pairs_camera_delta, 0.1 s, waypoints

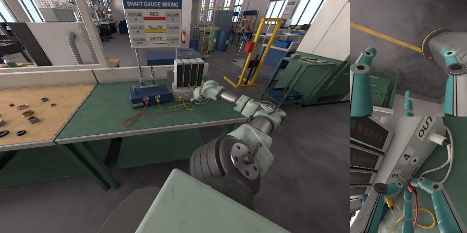R 144 -142 854, -19 1 98, 16 99 3, 12, tips 0 -10 144, 14 6 146, -15 6 146. L -503 354 31, 0 77 64, 50 -56 66, 142, tips 0 82 147, 71 -41 147, -71 -41 147. Base. Head -60 40. Camera 490, 0 -77 -64

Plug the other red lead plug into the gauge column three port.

R: position x=+1 y=+0 z=+1 rotation rx=-0.6 ry=+0.1 rz=+0.4 grip=+4 thumb thumb_x=+0 thumb_y=-3 thumb_z=+0 index index_x=+1 index_y=+1 index_z=+0 middle middle_x=-1 middle_y=+2 middle_z=+0 | L: position x=+0 y=+1 z=+0 rotation rx=+0.1 ry=+0.0 rz=+0.0 | base forward=+0 left=+0 turn_left=+0.0 | head pan=+0.6 tilt=-0.1
